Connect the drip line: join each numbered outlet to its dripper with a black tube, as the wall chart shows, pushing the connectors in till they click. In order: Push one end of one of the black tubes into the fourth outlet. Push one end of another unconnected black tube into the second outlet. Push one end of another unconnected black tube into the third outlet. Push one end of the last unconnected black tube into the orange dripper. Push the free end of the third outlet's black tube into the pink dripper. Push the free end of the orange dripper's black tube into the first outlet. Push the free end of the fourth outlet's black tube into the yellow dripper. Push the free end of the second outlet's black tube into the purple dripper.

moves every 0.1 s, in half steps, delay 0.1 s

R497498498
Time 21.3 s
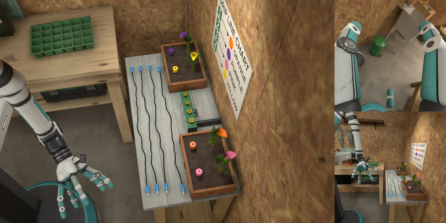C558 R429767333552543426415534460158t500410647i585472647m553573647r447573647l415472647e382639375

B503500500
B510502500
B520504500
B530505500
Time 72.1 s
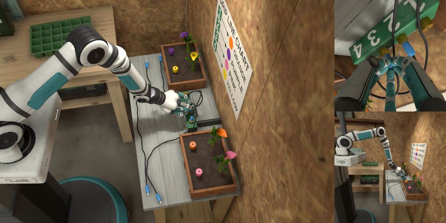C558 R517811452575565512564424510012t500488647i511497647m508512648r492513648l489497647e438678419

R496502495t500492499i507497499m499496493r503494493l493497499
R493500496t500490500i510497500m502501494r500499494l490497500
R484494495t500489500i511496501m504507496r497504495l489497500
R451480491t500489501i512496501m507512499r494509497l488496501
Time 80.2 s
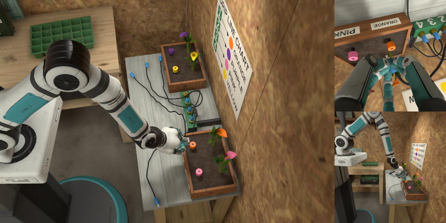C558 R511793398557576531560436548011t500491644i509497643m513508645r487508645l491497643e438648374

R538534526528514482500t500500501i499500500m492499498r508498498l501500500
R507542507r508498497
R494530499t500501499i498500499m492498497r509497496
Rt500504498i495501498m491496496r510495495l504501498
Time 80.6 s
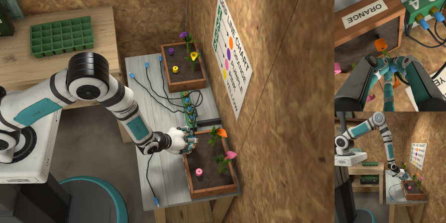C558 R519799403567564537556424531013t500489645i510497644m513509646r487509646l490497644e447661376

Rt500505498i494502497m490495495r511494495l506502497
Rt500506497i493502496m489494494r512493493l507502496
Ri492502495m488493494r512492493l508502496
Rt500507496i491503494m487492493r513490492l509503495
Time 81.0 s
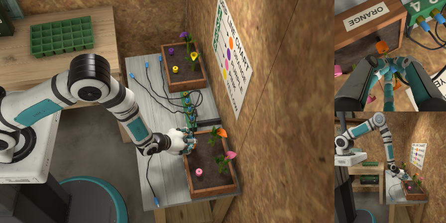C558 R519800403567564538556423531012t500490645i509497644m513509646r487509646l491497644e448662376

R498502499t500507496i490503494m487491492r514490491l510503494
R496508500493500503500t500506497i493502496m488493494r512492493l507502496
R494512501490500505500t500502499i498500499m491497497r509496496l502500499
R497508501
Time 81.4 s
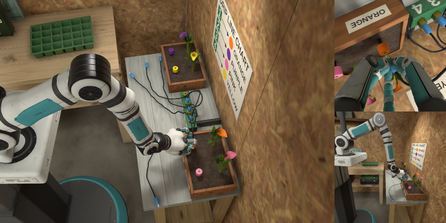C558 R518802403566566535557425534012t500490645i509498644m513509646r487509646l491498644e448662377

R498506499499500502500i497501498l503501498
R504504498t500504498i495501497m490495495r511494495l505501497
R504504498t500505497i494502496m489494494r511493493l506502496
R499506497t500506497i493502496m488493493r512492493l507502496
